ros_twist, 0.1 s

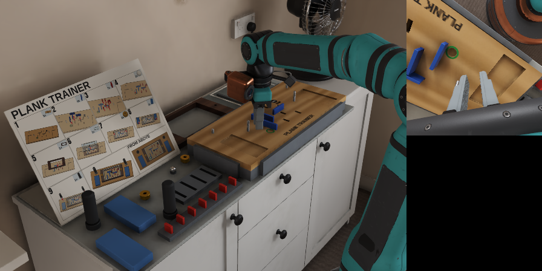R 493 19 114, 0 0 -100, -94 34 0, 20. Camera -563 661 792, 79 -35 -50, -42 -91 -3

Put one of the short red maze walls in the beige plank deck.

twist: {linear: {x: -0.104, y: 0.129, z: -0.011}, angular: {x: 0.01, y: -0.01, z: -0.70}}
gripper: {position: 0.020}
